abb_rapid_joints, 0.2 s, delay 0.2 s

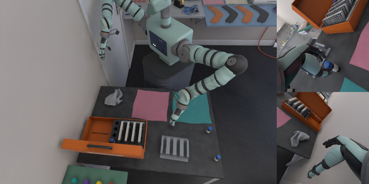R joints -35 136 54 123 112 -46 48, 430 -177 274, 0 0 -100, 86 50 0, 81, tips 13 -10 103, 18 89 104, 3 90 105. L joints 27 118 -63 139 29 -47 124, 332 442 74, 4 1 -100, -92 -39 -4, 36, tips 13 -15 105, 18 -63 105, 3 -63 105. Torso joints 244. Base. Camera 709 720 1010, -29 -52 -80, -82 57 -8
T_ROB_R: MoveAbsJ [-34.6,135.5,54.2,122.8,112.4,-46.1,48.4], vmax, fine, tool0;
T_ROB_R: g_MoveTo 80.6;
T_ROB_R: Set_thumb [12.6,-10.4,103.3];
T_ROB_R: Set_index [17.8,89.0,104.3];
T_ROB_R: Set_middle [3.4,89.6,105.3];
T_ROB_L: MoveAbsJ [27.3,118.2,-63.2,138.6,29.4,-47.5,124.4], vmax, fine, tool0;
T_ROB_L: g_MoveTo 35.5;
T_ROB_L: Set_thumb [12.6,-15.1,104.6];
T_ROB_L: Set_index [18.2,-63.3,105.1];
T_ROB_L: Set_middle [3.1,-63.2,105.0];
Set_torso [244.3];
Set_base [0.0,0.0,0.0];

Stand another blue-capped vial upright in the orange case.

T_ROB_R: Set_thumb [12.6,-10.3,103.3];
T_ROB_L: MoveAbsJ [26.9,117.1,-63.7,138.2,28.3,-48.1,125.1], vmax, fine, tool0;
T_ROB_L: g_MoveTo 35.7;
T_ROB_L: Set_thumb [12.7,-14.9,104.6];
T_ROB_L: Set_index [18.1,-63.3,105.1];
